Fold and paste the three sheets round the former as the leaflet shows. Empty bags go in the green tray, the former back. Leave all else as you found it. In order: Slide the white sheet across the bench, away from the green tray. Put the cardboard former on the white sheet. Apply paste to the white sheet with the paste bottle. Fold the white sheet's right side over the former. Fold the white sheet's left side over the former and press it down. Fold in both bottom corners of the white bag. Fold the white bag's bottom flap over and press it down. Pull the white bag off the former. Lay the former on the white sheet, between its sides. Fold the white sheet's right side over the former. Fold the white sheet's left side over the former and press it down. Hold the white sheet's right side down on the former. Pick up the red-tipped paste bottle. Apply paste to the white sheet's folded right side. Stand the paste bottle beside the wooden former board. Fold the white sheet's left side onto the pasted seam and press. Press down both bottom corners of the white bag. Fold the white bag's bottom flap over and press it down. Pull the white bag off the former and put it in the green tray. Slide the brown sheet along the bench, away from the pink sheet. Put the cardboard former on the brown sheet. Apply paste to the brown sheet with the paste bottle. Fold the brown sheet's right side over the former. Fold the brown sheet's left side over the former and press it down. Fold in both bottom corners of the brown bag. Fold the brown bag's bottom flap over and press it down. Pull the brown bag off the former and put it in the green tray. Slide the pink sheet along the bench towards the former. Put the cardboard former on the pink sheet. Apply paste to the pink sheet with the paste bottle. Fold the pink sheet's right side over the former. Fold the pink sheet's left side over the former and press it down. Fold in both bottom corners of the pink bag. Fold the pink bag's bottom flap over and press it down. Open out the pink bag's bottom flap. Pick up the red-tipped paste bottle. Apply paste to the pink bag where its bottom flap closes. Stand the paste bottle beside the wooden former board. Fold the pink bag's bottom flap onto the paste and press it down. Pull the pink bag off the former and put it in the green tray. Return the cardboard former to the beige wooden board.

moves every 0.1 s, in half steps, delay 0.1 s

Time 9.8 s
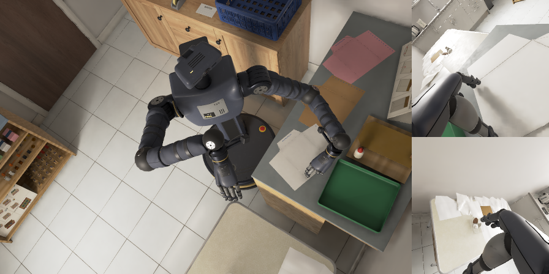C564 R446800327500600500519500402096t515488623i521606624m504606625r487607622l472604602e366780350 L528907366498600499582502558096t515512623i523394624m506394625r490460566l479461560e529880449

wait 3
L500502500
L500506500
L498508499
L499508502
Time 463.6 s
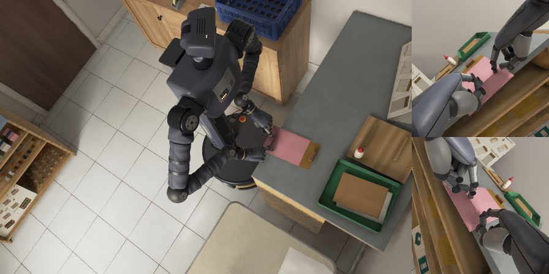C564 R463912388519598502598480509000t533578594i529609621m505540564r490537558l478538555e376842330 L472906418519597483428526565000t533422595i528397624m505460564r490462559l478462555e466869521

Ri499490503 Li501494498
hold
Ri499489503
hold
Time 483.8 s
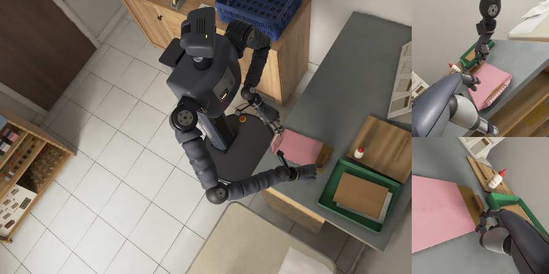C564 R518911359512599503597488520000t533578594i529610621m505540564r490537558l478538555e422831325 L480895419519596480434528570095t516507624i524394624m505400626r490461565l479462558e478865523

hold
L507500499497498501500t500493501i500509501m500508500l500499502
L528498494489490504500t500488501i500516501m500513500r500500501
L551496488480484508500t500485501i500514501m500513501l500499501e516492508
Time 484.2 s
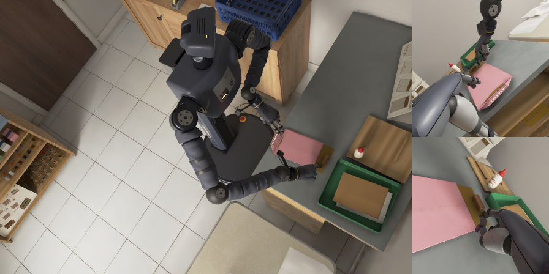C564 R518911359512599503597488520000t533578594i529610621m505540564r490537558l478538555e422831325 L481895419519596479433528569096t515511623i524396625m506396625r490460565l479462559e478865524

L571494484472478511500t500496500i499500500m500501500e521490508
L583494481468474511500t500492500i499502500m500504500r500500498l500500498e516492508
L584494480467472512500t500496500i500504500m500505500r499500500l500501500e508496502
L584492480465472512500t500494500i500503500m500503500l501500500e504500497
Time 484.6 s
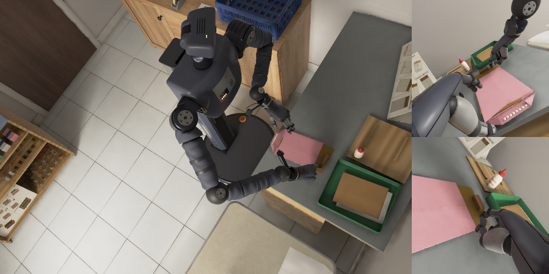C564 R518911360512599503597488520000t533578594i529610621m505540564r490537558l478538555e422831325 L495894415517592463421535551077t515499624i523406626m506406625r490460566l479461559e482863525

L584492480465472512500t500499500m500501500r500500501l500500501e499504493
L584494480465472512500i500501500m500501500e495510484
L584494480465470512500t500501500e491514478
L584494480467472512500
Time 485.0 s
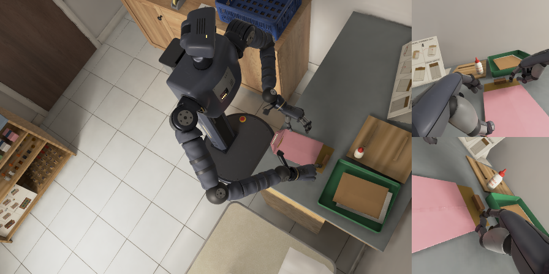C564 R518911360512599503597488520000t533578594i529610621m505540564r490537558l478538555e422831325 L514892410518581444410537523069t515494624i523410626m506410625r490460566l479461560e482864523

L585494478467472512500
Ri500496502 L585494478465470512500
L582494479465470512500e489520450
L581496478465472512500e496518446
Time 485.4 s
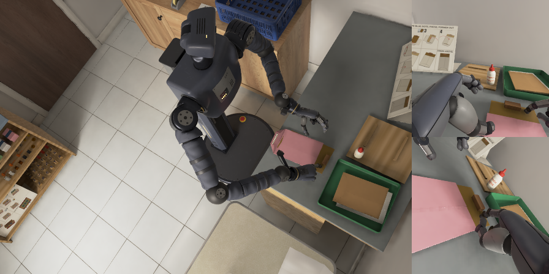C564 R518911360511599503597488520000t533578594i529610621m505540564r490537558l478538555e422831325 L533890404525566429405530494068t515494624i524411625m506411625r490460566l478461560e480868515

L583496477467472512500e493518438
L583496477467472512500e494518432
L581494476468472511500e498514428
L574494477468472511500e501508427
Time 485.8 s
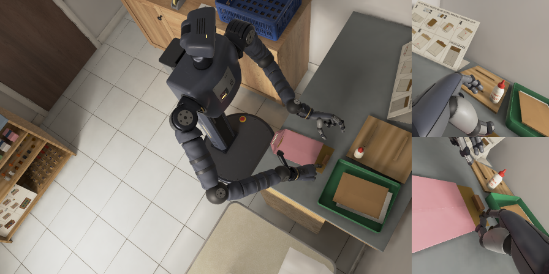C564 R518911360512599503597488520000t533578594i529610622m505540564r490537558l478538555e422831325 L552888399536549420407516467068t515494624i524411625m506411625r490460566l478461560e479872502

L564496480472476511500
L547498486480484508500
L523498494492492503500
L507500499
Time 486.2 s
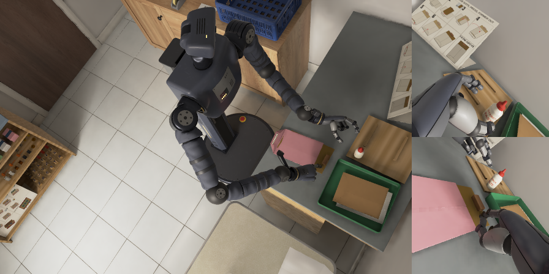C564 R518911359512599503597488520000t533578594i529610622m505540564r490537558l478538555e422831325 L567887395547535419413500450068t515494624i524411625m506411625r490460566l478461560e480873488

Ri499497501 L500500500500498500500
hold
hold
Ri500496501 L509514487
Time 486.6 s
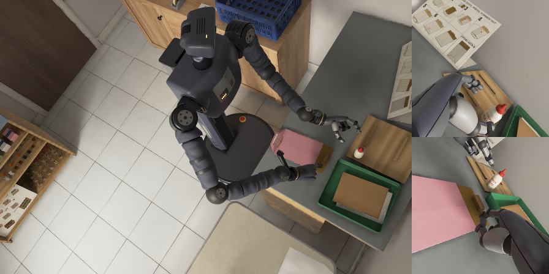C564 R518911360512599503597488520000t533578594i529610621m505540564r490537558l478538555e422831325 L567887395548534419414500449068t515494624i524411625m506411625r490460566l478461560e479873487

L518528473
L525536463
Ri500496501 L525540459
L525536459
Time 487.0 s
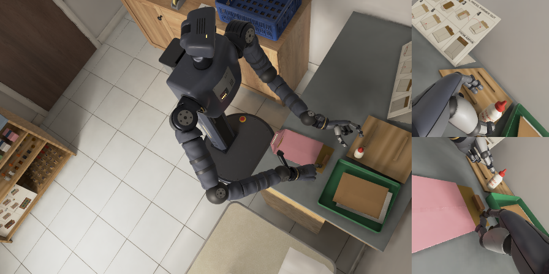C564 R518911360512599503597488520000t533578594i529610621m505540564r490537558l478538555e422831325 L572893388548534419414500449068t515494624i524411625m506411625r490460566l478461560e482872478

L523528462
L518520469
Ri500495502 L513514478t500496500i500504500m500504500
L507508486t500495500m500505500
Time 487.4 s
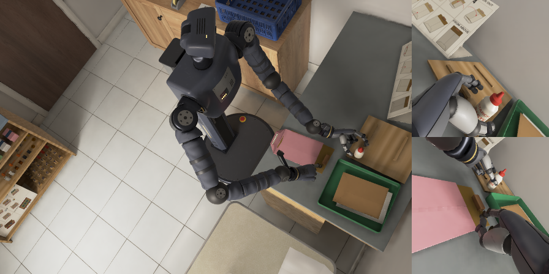C564 R518911359511599503597488520000t533578594i529610621m505540564r490537558l478538555e422831325 L576898381548534419414500449068t515494624i524411625m506411625r490460566l478461560e485869470

L504504493i500504500m500505500
Lt500496500i500505500m500505500
Lt500496500i500505500m501505500
Lt500496500i500505500m501505500
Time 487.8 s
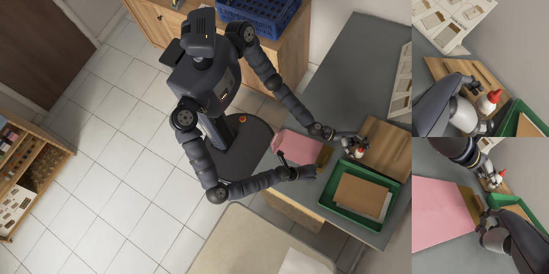C564 R518911360512599503597488520000t533578594i529610621m505540564r490537558l478538555e422831325 L577899379548534419414500449056t515489624i524418625m506418625r490460566l478461560e486868468

Ri499496502 Lt500496500i500505500m500505500
Lt500496500i500505500m500505500
L502502501t500496500i500505500m500505500
Lt500496500i500505500m500505500
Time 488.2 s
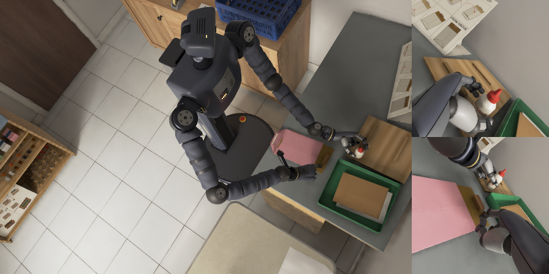C564 R518911360512599503597488520000t533578594i529610622m505540564r490537558l478538555e422831325 L577899379548534419414500449045t516484624i524424626m506424625r490460566l478461560e487868468

Lt499496500i500505500m500505500
Ri500496501 Lt499496500i500505500m500505500
Lt500496500i500505500m500505500
L500500500t500501500i500506500m500502500
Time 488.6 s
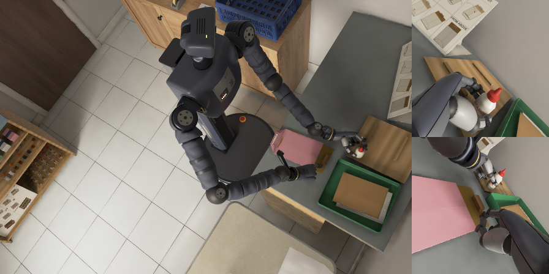C564 R518911360512599503597488520000t533578594i528610622m505540564r490537558l478538555e422831325 L577900379548534419414500449036t515481625i524429626m506430625r490460566l478461560e487868468

Lt500499500i500501500
Lt500494499i500502499m500502499r500500499l501500499
Lt501488498i500503499m500505498r500500497l501500498
Lt501486498i499505499m500506498l501500497
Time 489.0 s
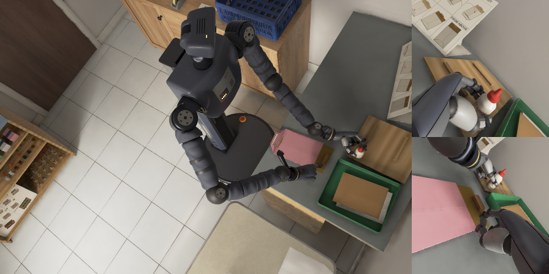C564 R518911360512599503597488520000t533578594i529610621m505540564r490537558l478538555e422831325 L577899380548534419414500449035t515481625i524432626m506431626r490460566l479461560e487868468

Lt501487498r500500497
Li499506499m499507498r500500497l501500497
Lr500500497
L500498500r500500497l500500498
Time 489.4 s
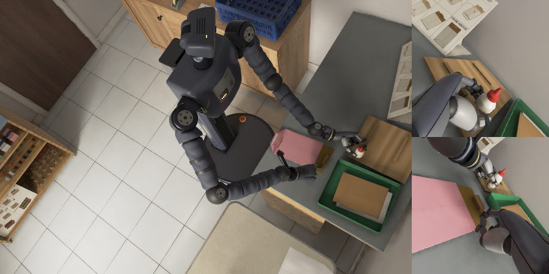C564 R518911360512599503597488520000t533578594i529610621m505540564r490537558l478538555e422831325 L577899379548534419414500449033t515479624i523432626m507431625r490460562l479461556e486868468

Ri500496502 L500486500r500500497l500500498e504502509
L499472502505502498500
L493460505515508492500m500506498r500499498l500499498
L485454513527512487500
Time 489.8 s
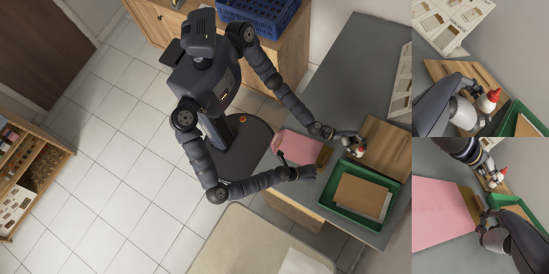C564 R518911359512599503597488520000t533578594i529610621m505540564r490537558l478538555e422831325 L577896380548535420414501449033t515479625i523432626m506432625r490460559l479461554e487869469

L475452519541518480500e522500558
L467456521552522477500r499499499l500499499e540492572
L466460523557524475500e535490564
L467458521557526475500e532488556
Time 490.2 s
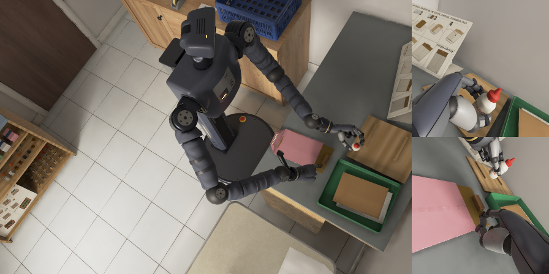C564 R518911359512599503597488520000t533578594i529610622m505540564r490537558l478538555e422831325 L571887384544552427410526465033t515479625i523432626m506432625r490459558l479460552e491869481

Ri500497501 L465458521558526473500r500499499l500499499e538482553
L463458520556526472500e545474549
L464460522556526472500e546470541
L464462522558526473500e546468534
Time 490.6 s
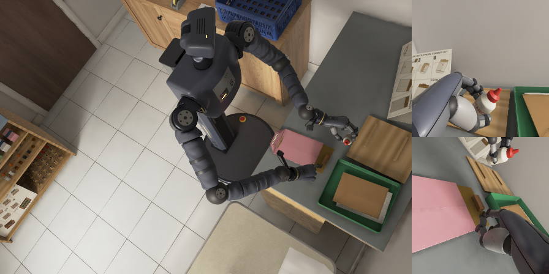C564 R518911359512599503597488520000t533578594i529610622m505540564r490537558l478538555e422831325 L563878389544572446415552499033t515479625i523432626m506432625r490458556l478459551e499865493

L459466520558526473500e543468526
Ri500496501 L452474516556526472500e537472521
L442488513555526470500e527478513
L434500512552526468500e518484509
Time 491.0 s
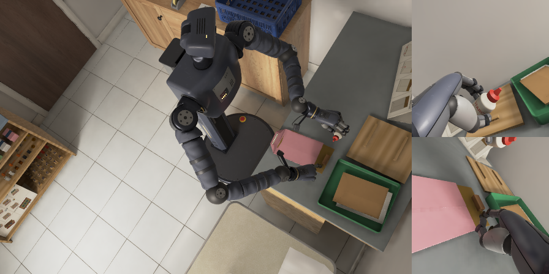C564 R518911360512599503597488520000t533578594i529610621m505540564r490537558l478538555e422831325 L553871395552580471430559540033t515479625i523432626m506432625r490458556l478458551e508859499

L429508512552526468500
L426512510553528466500
Ri499496501 L424512509553528466500
L425512512552528468500
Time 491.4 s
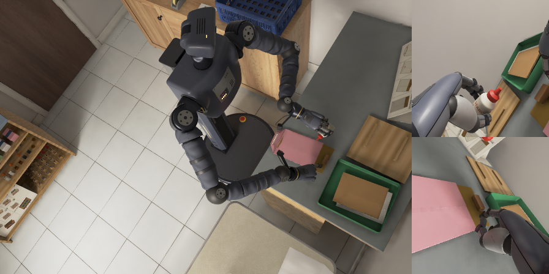C564 R518911360512599503597488520000t533578594i529610621m505540564r490537558l478538555e422831325 L538872398568573490457550575033t515479625i523432626m506432625r490458556l478458551e511856500

L425514512552528468500e505498485
L425516512553526466500t500487497r500499499e504500478
Ri500495502 L425514512553526466500e500504473
L426514514552526468500e496508473
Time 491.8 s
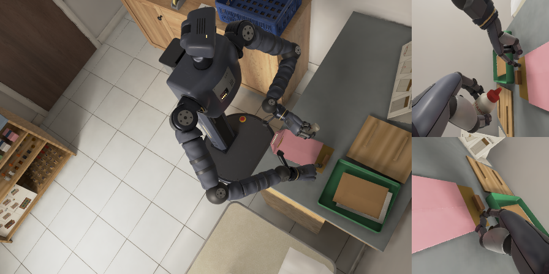C564 R518911360511599503597488520000t533578594i528610621m505540564r490537558l478538555e422831325 L522875401584555501485522596033t515479625i523432626m506432625r490458556l478458551e511856497

L426514514552528468500e493510470
L428514513551526470500e490510466
L438512512545522473500
Ri500496502 L453510510536518478500
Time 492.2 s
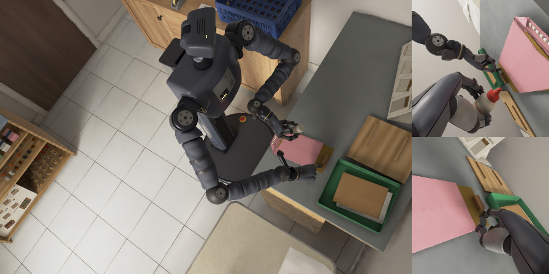C564 R518911360512599503597488520000t533578594i529610621m505540564r490537558l478538555e422831325 L504877404595530499508480598032t515479624i523432626m506432625r490457556l478458551e509859489

L474506507520510488500
hold
L500500500
hold
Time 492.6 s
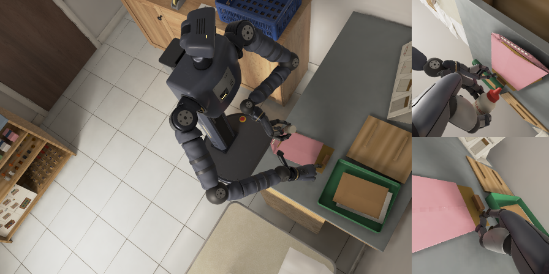C564 R518911360512599503597488520000t533578594i529610622m505540564r490537558l478538555e422831325 L499878405597522496512467594032t515479624i523432626m506431625r490457556l478458551e508860487

L498504499
Ri499496501 L491518500499500497500
L481534502501500494500
L473548504500500491500
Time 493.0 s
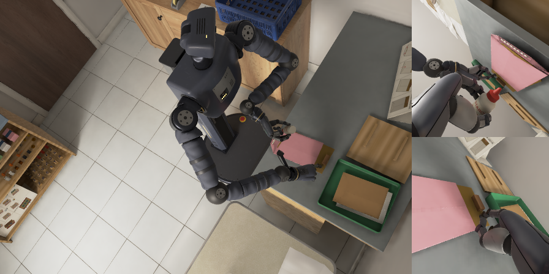C564 R518911359512599503597488520000t533578594i529610622m505540564r490537558l478538555e422831325 L498879405598522496511467594032t515479624i523432626m506431625r490457556l478458551e507860487

L472554506499500488500e475516496
L478550509500500491500t499488498e479512496
L482544509500500496500
L489536508499500497500
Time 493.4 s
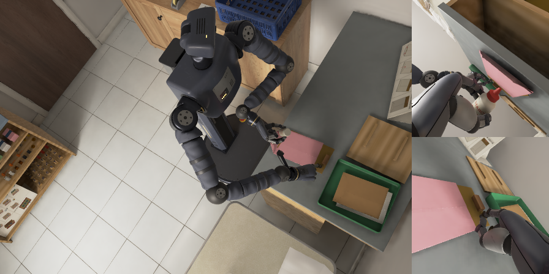C564 R518911360512599503597488520000t533578594i528610621m505540564r490537558l478538555e422831325 L492890407599514496508466594032t515479624i523432626m506431625r490457556l478458551e502864486

Ri500496502 L493530505
L495524502
L496518500
L496512496
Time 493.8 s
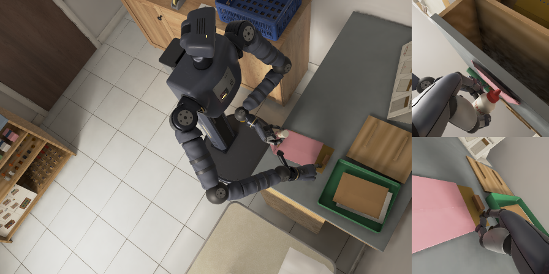C564 R518911360512599503597488520000t533578594i529610622m505540564r490537558l478538555e422831325 L490897408599513496508466594033t514479624i523432626m506431625r490457556l478458551e499865487

Ri500496501 L496510491
L493504487
L492502485
L491500482t503487498
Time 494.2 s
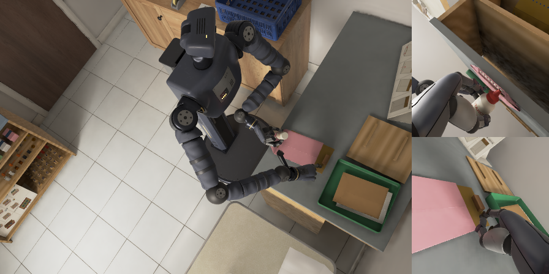C564 R518911360512599503597488520000t533578594i529610621m505540564r490537558l478538555e422831325 L489899406599513496508467594032t513480624i523433626m506431625r490457556l478458551e497866486

L491500482
L490500484
L491500482
L491500482e493502479
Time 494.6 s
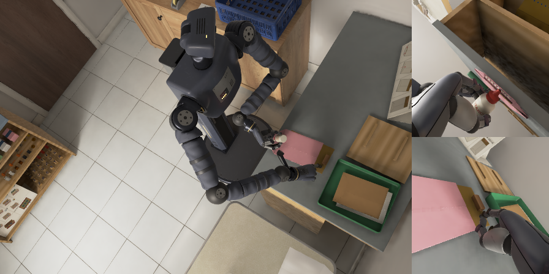C564 R518911360512599503597488520000t533578594i529610621m505540564r490537558l478538555e422831325 L487899402599513496508466594033t514480624i523433626m506431625r490457556l478458551e494868481

L491500482e495500479
L491500482
L491500482
L490500484
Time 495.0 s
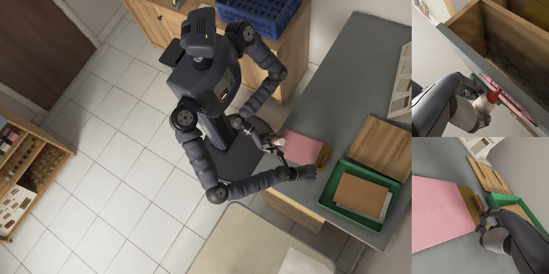C564 R518911359512599503597488520000t533578594i529610621m505540564r490537558l478538555e422831325 L485899398599513496508466594033t514480624i523433626m506431625r490457556l478458551e492868477

L492500485
L494500486
L496500487
hold
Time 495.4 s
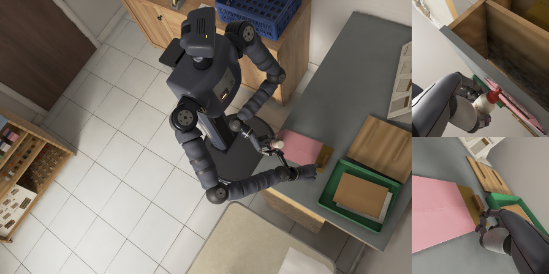C564 R518911359512599503597488520000t533578594i529610621m505540564r490537558l478538555e422831325 L483899395599513496508466594032t514480624i523433626m506431625r490457556l478458551e491868475

hold
hold
L504500497t503487498m500506499
L507500499
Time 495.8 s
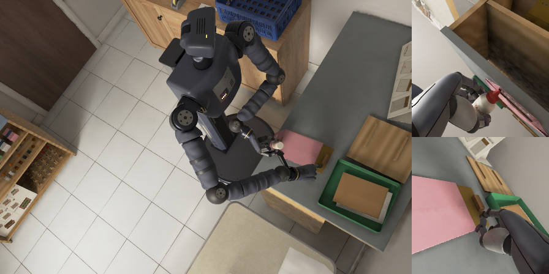C564 R518911360512599503597488520000t533578594i529610621m505540564r490537558l478538555e422831325 L483899394599513496508466594033t514480624i523433626m506431625r490457556l478458551e490868475

L510500503
Ri499496502 L510500507
L512500513
L511502514
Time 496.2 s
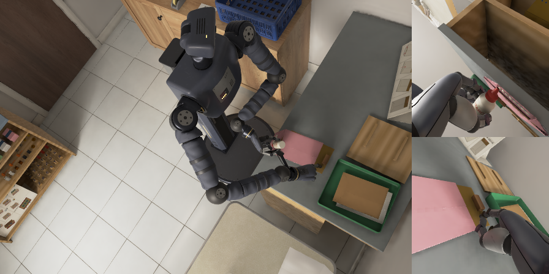C564 R518911360512599503597488520000t533578594i529610622m505540564r490537558l478538555e422831325 L485899396599513496508466594032t515479625i524432626m506431626r490457556l478458551e492868477

L510502516
L511500519
Ri500497501 L511500519501500498500
L510500516
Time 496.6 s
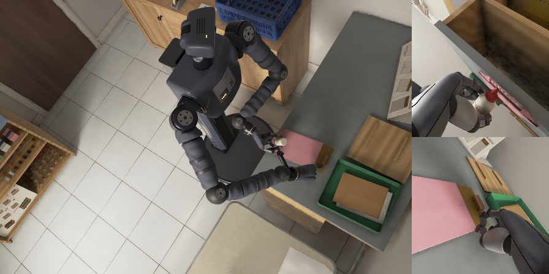C564 R518911360512599503597488520000t533578594i529610622m505540564r490537558l478538555e422831325 L487899399599513496508466594032t516479625i524432626m506431626r490457556l478458551e494867479

L510500516
L510502516e514494512
L512502517
Ri500496501 L512500517
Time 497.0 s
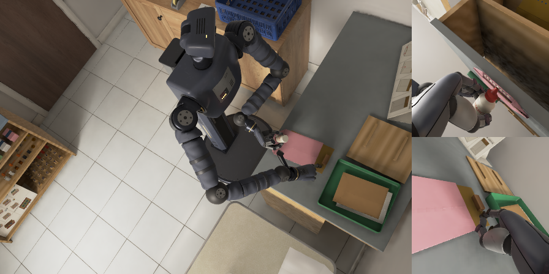C564 R518911360512599503597488520000t533578594i529610621m505540564r490537558l478538555e422831325 L489899403599513496508466594032t516479625i524432626m506431626r490457556l478458551e497866483

L510500516
L510500516
L509498513
L506494510
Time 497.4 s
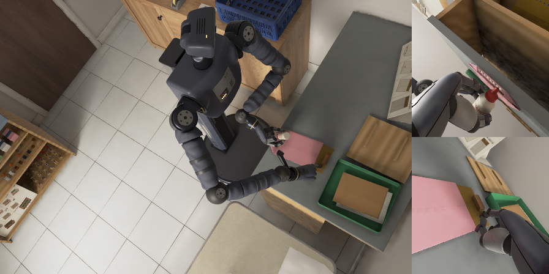C564 R518911360512599503597488520000t533578594i529610621m505540564r490537558l478538555e422831325 L491899407599513496508466594032t516479625i524432626m506431626r490457556l478458551e498866486

L504484500499500502500
L505474494500500504500
L509462487502500505500
L512450481501500507500t500488498i499507498e519490485
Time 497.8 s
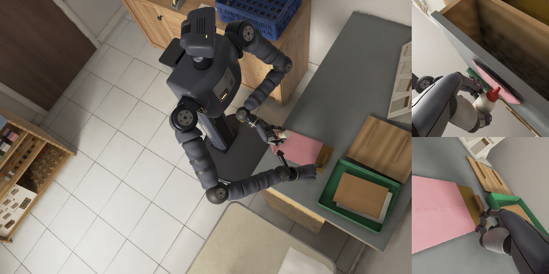C564 R518911360512599503597488520000t533578594i529610621m505540564r490537558l478538555e422831325 L492895407599515496509466594033t516479625i524432626m506431626r490457556l478458551e500865487

L514444476500500509500e520488479
L517442471500500509500e518488478
L517446471501500507500e514488476
L515456474500500504500
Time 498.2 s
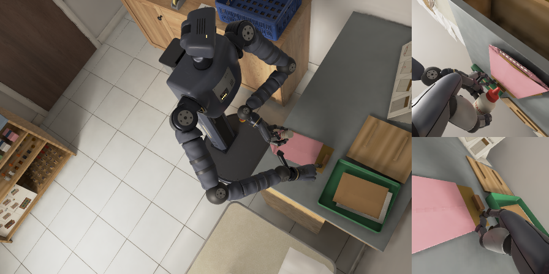C564 R518911360512599503597488520000t533578594i529610621m505540564r490537558l478538555e422831325 L496881400598522496511466594032t516479625i523432625m506432626r490457556l478458551e505862482

L508476484
L502492496
hold
Ri499496502 Lt499487497
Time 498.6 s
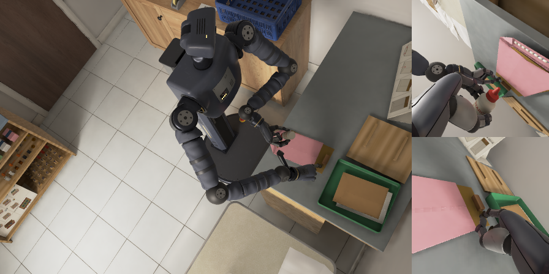C564 R518911360512599503597488520000t533578594i529610621m505540564r490537558l478538555e422831325 L497878398597523496512467594032t516479625i523432625m506432626r490457556l478458551e506861480

hold
hold
L501502498
hold
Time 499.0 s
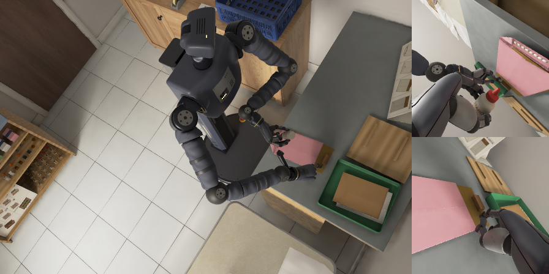C564 R518911360512599503597488520000t533578594i529610622m505540564r490537558l478538555e422831325 L497878398597522496511467594032t514479624i523432625m506432626r490457556l478458551e506861480

hold
Ri500496501
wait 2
L494516513501500498500
L487532525500500496500
L483542534500500491500
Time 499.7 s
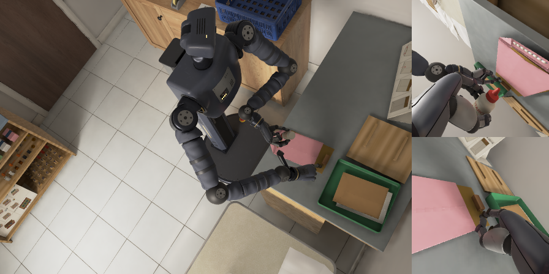C564 R518911359512599503597488520000t533578594i529610621m505540564r490537558l478538555e422831325 L496880399597522496511466594032t514479624i523432625m506432626r490457556l478458551e505861481

L480548535499500488500
L479548528498500490500
L483544521499500493500e485508508
L487536513e490506502
